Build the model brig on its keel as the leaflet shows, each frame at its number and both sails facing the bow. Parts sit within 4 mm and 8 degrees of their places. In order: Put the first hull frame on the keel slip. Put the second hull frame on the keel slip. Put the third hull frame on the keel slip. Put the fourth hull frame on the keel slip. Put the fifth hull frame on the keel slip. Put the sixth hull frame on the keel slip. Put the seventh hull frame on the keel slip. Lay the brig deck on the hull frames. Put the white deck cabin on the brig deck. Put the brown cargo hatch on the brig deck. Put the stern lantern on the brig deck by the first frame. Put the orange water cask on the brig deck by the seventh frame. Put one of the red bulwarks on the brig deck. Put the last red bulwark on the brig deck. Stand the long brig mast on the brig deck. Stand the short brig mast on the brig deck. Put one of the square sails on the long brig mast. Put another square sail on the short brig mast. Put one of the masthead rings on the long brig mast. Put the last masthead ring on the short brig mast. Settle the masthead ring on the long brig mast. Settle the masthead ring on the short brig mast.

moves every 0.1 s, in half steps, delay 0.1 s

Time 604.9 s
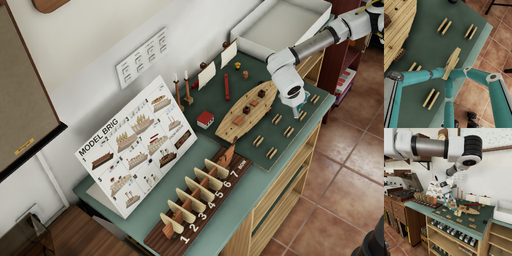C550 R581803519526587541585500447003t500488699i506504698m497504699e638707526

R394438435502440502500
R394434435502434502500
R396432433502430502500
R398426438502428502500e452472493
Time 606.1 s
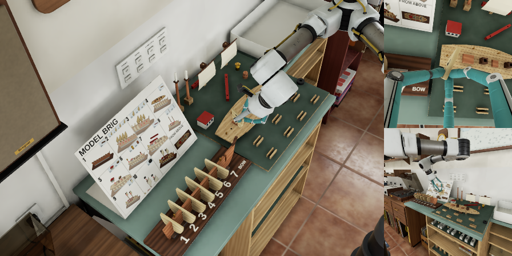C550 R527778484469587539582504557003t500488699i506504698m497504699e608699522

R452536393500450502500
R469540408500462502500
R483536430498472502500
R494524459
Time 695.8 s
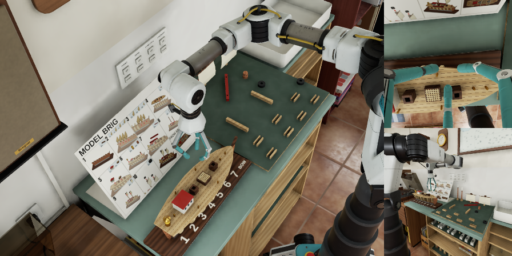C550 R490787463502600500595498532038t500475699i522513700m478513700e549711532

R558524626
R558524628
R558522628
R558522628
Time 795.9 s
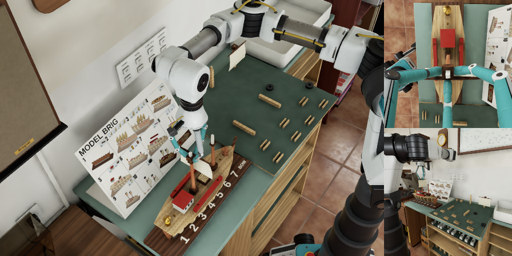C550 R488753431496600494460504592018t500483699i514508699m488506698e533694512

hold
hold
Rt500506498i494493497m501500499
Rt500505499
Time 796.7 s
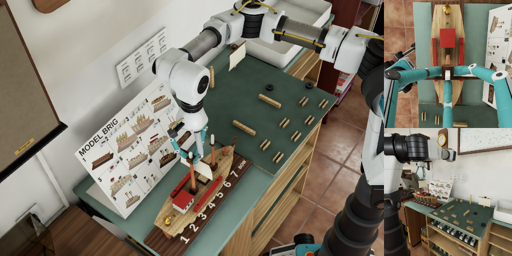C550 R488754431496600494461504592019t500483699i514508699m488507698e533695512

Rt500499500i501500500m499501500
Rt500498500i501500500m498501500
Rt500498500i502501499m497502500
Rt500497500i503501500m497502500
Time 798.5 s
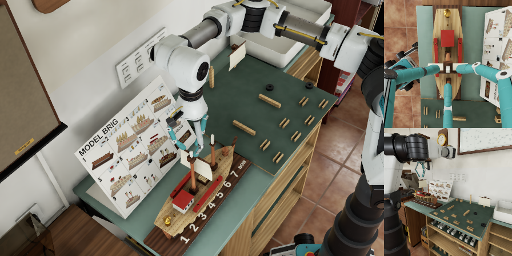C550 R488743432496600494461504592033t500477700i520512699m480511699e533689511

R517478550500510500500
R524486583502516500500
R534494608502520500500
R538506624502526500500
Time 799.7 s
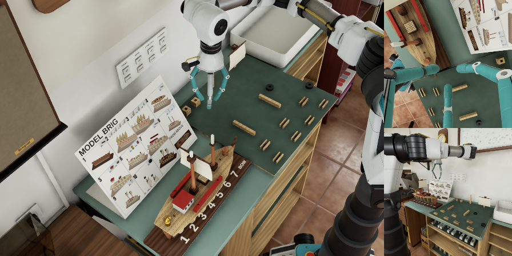C550 R501749484495600497503503600035t500476700i521512699m479512699e564694546

R536542628502540500500
R536542628502542500500
R536542628502542500500
R536542628502544498500
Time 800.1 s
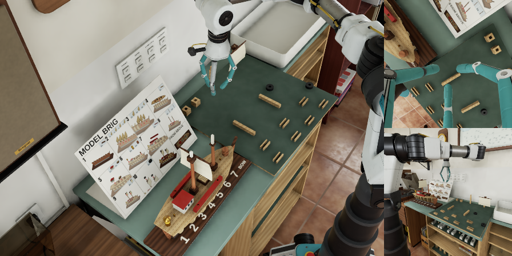C550 R507756505495600498525503597035t500476700i521512699m479512699e581697555

R536542628500544498500
R536542628500542498500
R536540628502542500500
R536540628502542500500
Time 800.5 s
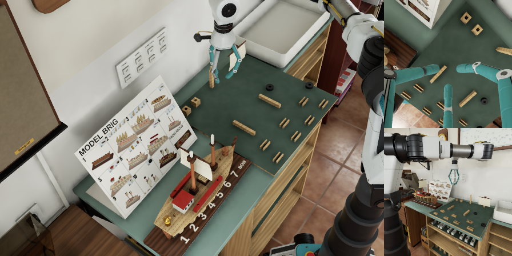C550 R513764530495600499550503586035t500476700i521512699m479512699e599700560

R538538628502542500500
R537538630500540500500
R537538630502540500500
R538538628502538500500
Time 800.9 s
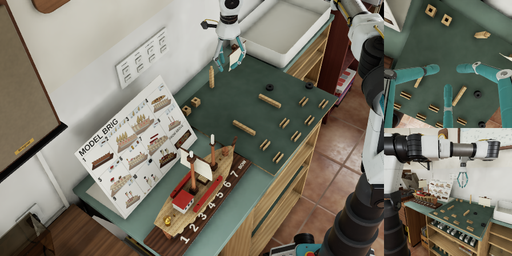C550 R518771551496600500569503572035t500476700i521512699m479512699e610700562

R538540628502538500500
R536540628502536500500
R536540628500536500500
R536540628500534500500
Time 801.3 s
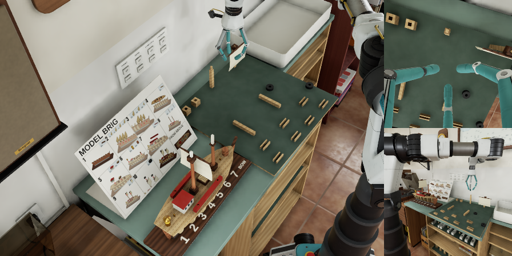C550 R523777570496600501581502558035t500476700i521512699m479512699e615700562

R534540628500532500500
R534540624502528500500
R531538618502524500500
R527532597502520500500
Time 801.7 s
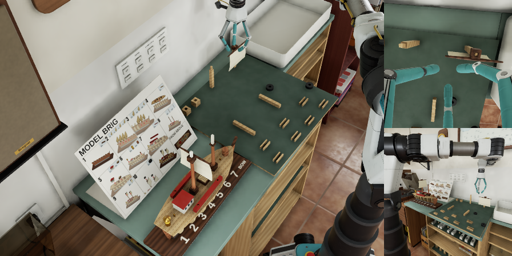C550 R529785594497600501591502541035t500476700i521512699m479512699e616701562

R521524574502514500500
R514512544
R508504521
hold
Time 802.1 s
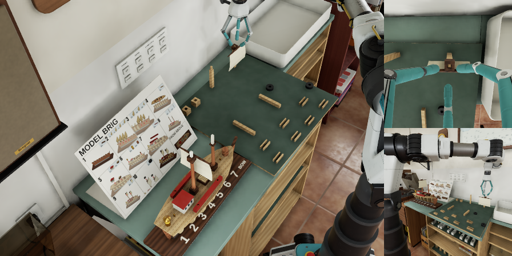C550 R532789604497600502593502536035t500476700i521512699m479512699e614702562

hold
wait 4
R501494494
hold
hold
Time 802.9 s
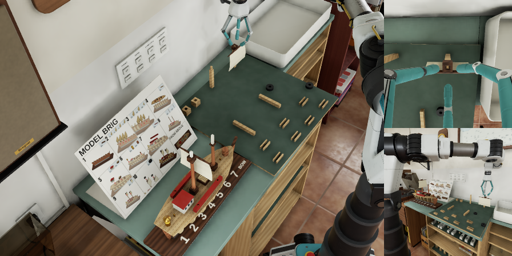C550 R531789604497600502593502536035t500476700i521512699m479512699e614702562

hold
hold
R502506498502502502500
R504514496504502504500
R504528498506502505500
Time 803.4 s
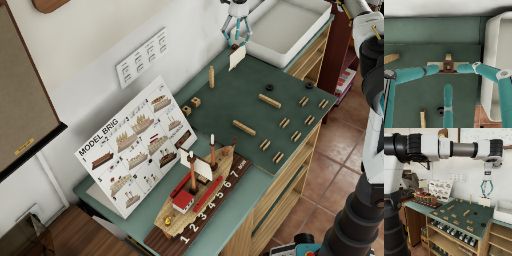C550 R531789604496600503593502535035t500476700i521512699m479512699e614701562

R504536498
R502536498
R500528496
hold
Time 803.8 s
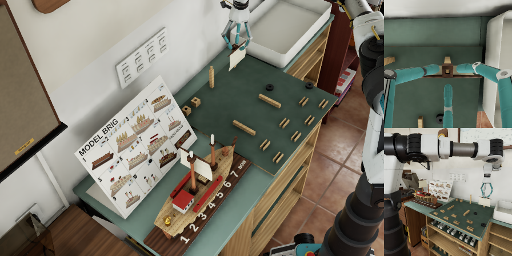C550 R531795604495600505594503535035t500476700i521512699m479512699e615702562

R502504496
hold
Rt500503500i498499500m502498500
Rt500506500i496498500m504497500
hold
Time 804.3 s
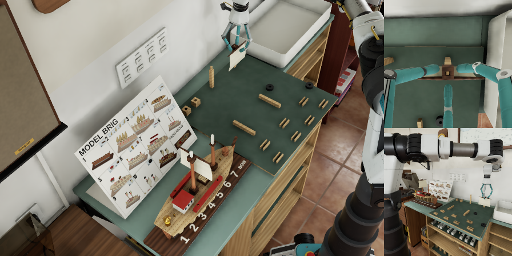C550 R531797604495600505594503535034t500477700i520512699m480512699e614702562

Rt500504500i496498500m504498500
Rt500503499m503498499
Rt500510497i490494497m511494496
Rt500512496i486492495m514492495
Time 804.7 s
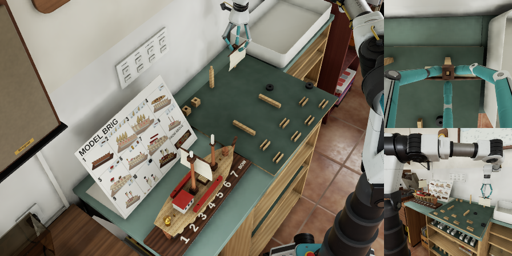C550 R531797604495600505594503535022t500483699i516509699m486508699e614702562

R502492496t500509497i490494496m508495497
R504484496t500505498i495495498m503498499
R502476498t500504499i496496499m502499500
R502468498i497496499m502499500
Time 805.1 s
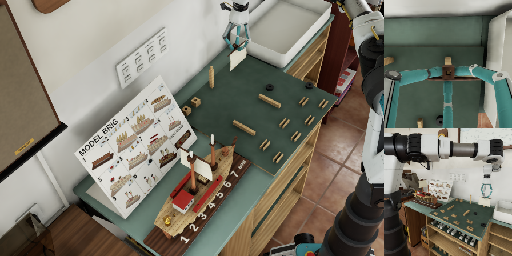C550 R531796604495600505594503535018t500484699i514509699m488507698e614702562

R502464498i496495498
R502464496
R504472496t500504499i497496498m502499499
Ri497496499
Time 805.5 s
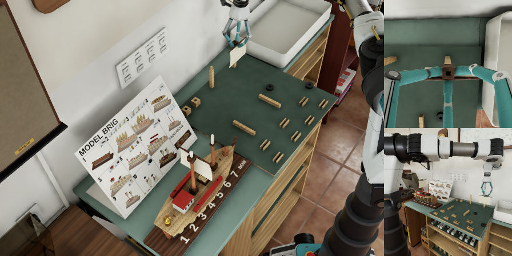C550 R531791604495600505594503535019t500484699i515509699m488507698e615701562

Rm501499499
Rm502498499
Ri495495498
Rt500505499m503498499
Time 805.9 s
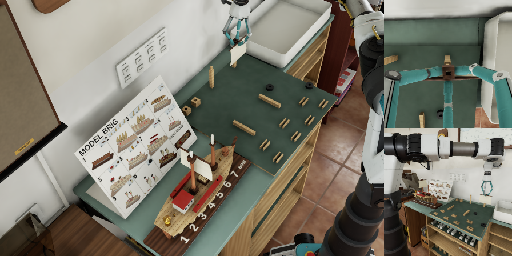C550 R531790604495600505594503535019t500484699i515509699m488507698e616701562

R498492484i495494498
R492482463
R483468432
R475454403t500504498i496495498m502499499
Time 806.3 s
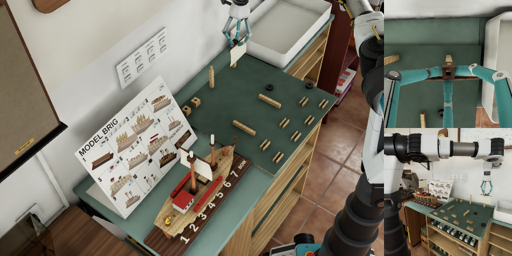C550 R531789603495600505594503535019t500484699i515509699m488507698e616701562

R469444382t500504499i497496499m501499500
R466440372498498500500t500503499
R467438368498490500500t500506498i493494497m504497498
R467438368498480500500
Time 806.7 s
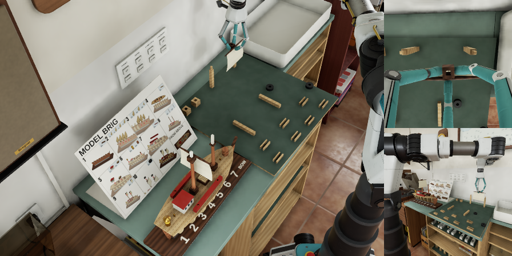C550 R525780583494600505593503535019t500484699i515509699m488507698e617700562

R467438368500468500500t500507498i493493497m505496498
R465438366500460500500t500508498i491492497m506496498
R465440366500454498500t500510498i489491496m508495498
R467442370500452498500m507495498
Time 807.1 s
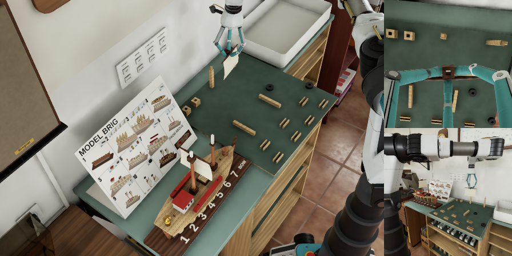C550 R520772565494600504587504548018t500484699i515508699m489506698e614700562

R466444374500452498500t500508498i491492497m506496498
R470446378500450500500t500506498i494494498m503498499
R470448380498450500500t500503499i497496499m499500500
R471452385498450500500m498500500
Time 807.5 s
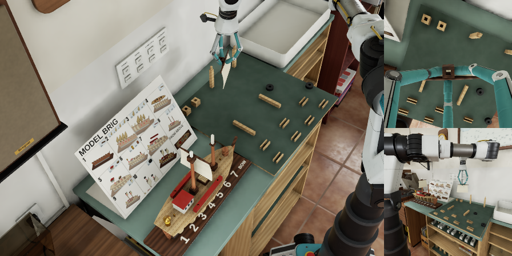C550 R514762542493600503569503573018t500484699i515509699m489507698e603701561

R471452387500450500500t500502499i498497499m498500500
R473454389500450500500i499498499
R473454389500450500500e429486483
R475456391500450500500t500504499i495496498m503499499e430482479
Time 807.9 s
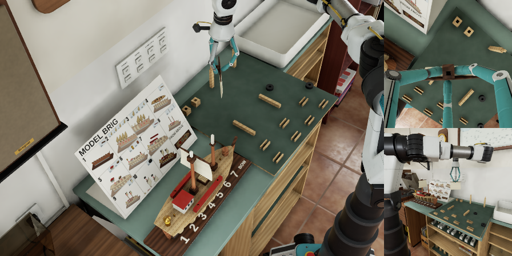C550 R509756526493600501549503587020t500484699i516509699m487507698e594702559

R473456391500450500500t500505499i493494498m505498499e426484475
R472456393500450500500i492494498m506497499e424486472
R473454391500450500500t500505499i492494497e421490466
R472450393500450500500t500504499i495495498m503499499e419488462
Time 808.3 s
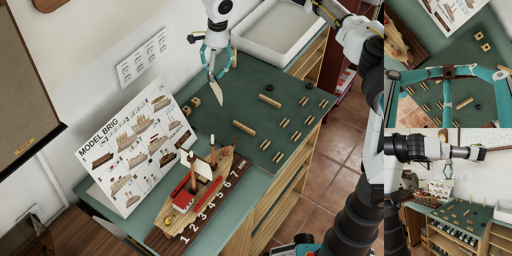C550 R504748506493600499519502598018t500484699i515509699m489506698e578699554

R473448391500450500500t500503499i496496498m501501499e420488456
R471448389500450500500i497497499m500501500e415486449
R469448384500450500500t500502499i498497499m499501500e415476443
R468450378500450500500e420460440
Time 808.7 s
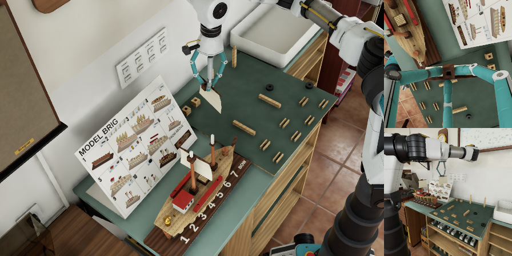C550 R499740488494600497490502600019t500484699i516509699m488507698e563696545

R466450374500450500500i497497499e420450432
R465450368500452502500t500504499i494496498m503498499e423444426
R465452368500454502500t500505499i492494497m505497499e424448418
R465456370500458502500t500506499e428454415
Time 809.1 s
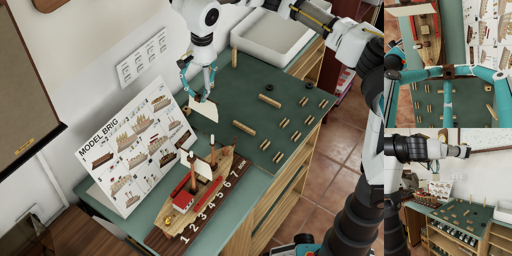C550 R494733471495600496466502594020t500484699i515509699m488507698e553689536

R469462382500464500500m504498499e440460420
R475468403500474502500t500504499i496495498m502499499e456460433
R485476432500482502500t500503499i497496499m501500500e474468455
Rt500502499i498497499m500501500e490478479
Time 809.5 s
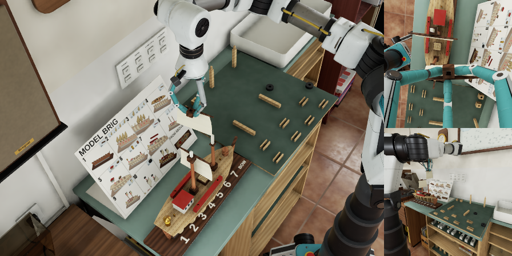C550 R488727449496600495446502584018t500484699i515509699m488507698e541680520

R500492484i499497499m499502500
Rt500501500i499498500
Rt500502500i497497499m499500500
Rt500504499i494495498m503497499
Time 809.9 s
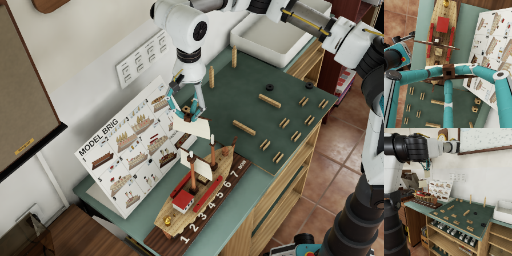C550 R487725446495600495443502582021t500484699i516509699m488508698e540679519

hold
Ri496496499m502498500
Rt500503499i497497499m500500501
R504500498t500502499i498498499m499501500
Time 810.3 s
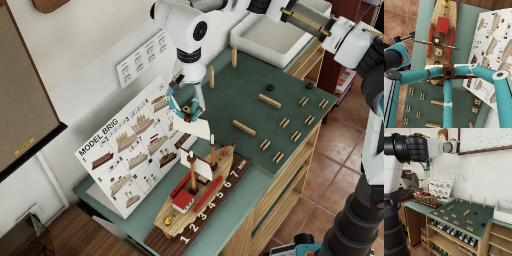C550 R487725446495600495443502582019t500484699i515509699m488507698e540679519

Rt500501500m499501500
Ri499498499
R502498498t500502500i497497499
Rt500503499i498497499m501499500
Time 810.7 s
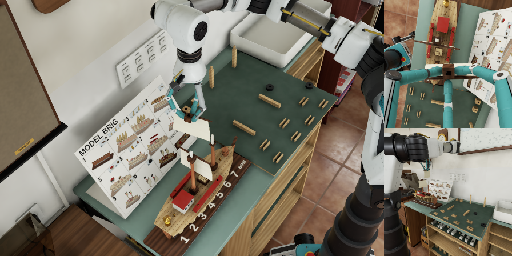C550 R487726447495600495444502582020t500484700i516510699m487508699e540679519

Rm500499500
Rt500502500i499498500m499500501 B499500499
Rt500501500m499501500 B495505489
Ri499499500m499501500 B489515472
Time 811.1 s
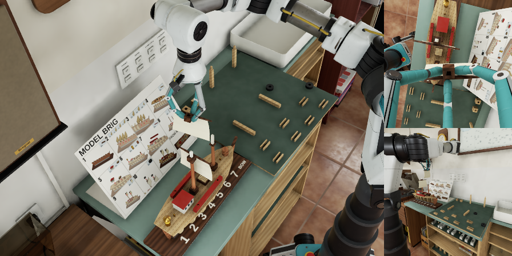C550 R487726447495600495444502583021t500484700i516510699m487507699e542679519

B482525454
B478531444
B478531445
Rm499500500 B482525455
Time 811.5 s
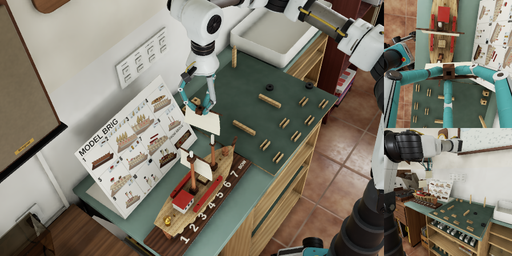C550 R500726454495600495455502589021t500484700i516510700m486508699e564678517

B489514473
hold
hold
Ri499499500
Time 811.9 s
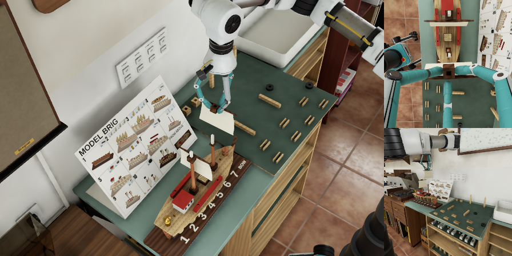C550 R506725454494600496461501592022t500484700i516510700m486508699e573679516

hold
hold
hold
hold
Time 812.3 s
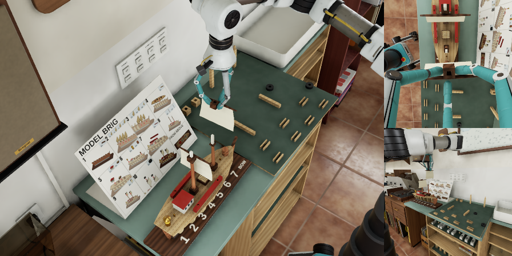C550 R506726458494600495461502592022t500484700i516510700m485508699e573679517

hold
hold
hold
hold
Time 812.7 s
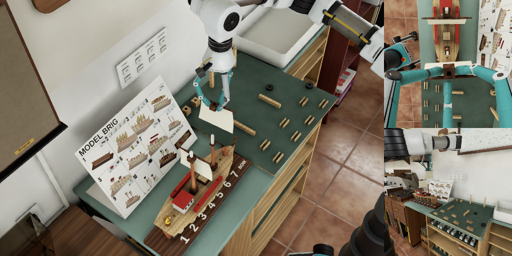C550 R506726456494600496461502592022t500484700i516510700m485508699e572679517

R502514498
R502534496
R502560498
R502578498
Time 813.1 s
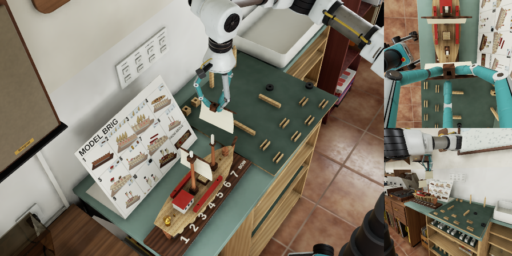C550 R506729456495600496461502592022t500484700i516510700m485508699e573681518

R504584500
R504582498
R504568498
R502552496
